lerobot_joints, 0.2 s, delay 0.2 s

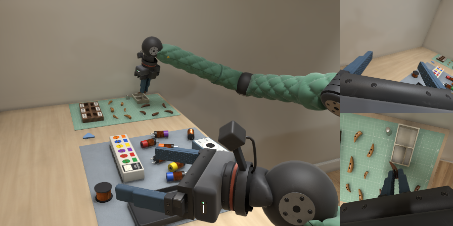R joints -39 73 64 97 -117 106 58, 470 -944 74, 8 -27 -96, -96 -29 0, 11. L joints 64 26 -47 106 -128 39 15, 868 -85 242, 60 -80 -7, -80 -60 -2, 110. Torso joints 443. Camera 1032 270 490, -46 -81 -37, -87 50 0
{"right_j1.pos": -38.8, "right_j2.pos": 72.6, "right_j3.pos": 64.0, "right_j4.pos": 96.6, "right_j5.pos": -117.1, "right_j6.pos": 106.0, "right_j7.pos": 57.6, "right_grip.pos": 10, "left_j1.pos": 63.7, "left_j2.pos": 25.7, "left_j3.pos": -47.2, "left_j4.pos": 105.7, "left_j5.pos": -127.7, "left_j6.pos": 39.5, "left_j7.pos": 14.7, "left_grip.pos": 100, "t1.pos": 443.1}

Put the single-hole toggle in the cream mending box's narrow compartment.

{"right_j1.pos": -37.9, "right_j2.pos": 73.7, "right_j3.pos": 62.7, "right_j4.pos": 92.7, "right_j5.pos": -117.3, "right_j6.pos": 109.8, "right_j7.pos": 71.1, "right_grip.pos": 6, "left_j1.pos": 63.7, "left_j2.pos": 25.7, "left_j3.pos": -47.2, "left_j4.pos": 105.7, "left_j5.pos": -127.7, "left_j6.pos": 39.5, "left_j7.pos": 14.7, "left_grip.pos": 100, "t1.pos": 443.1}
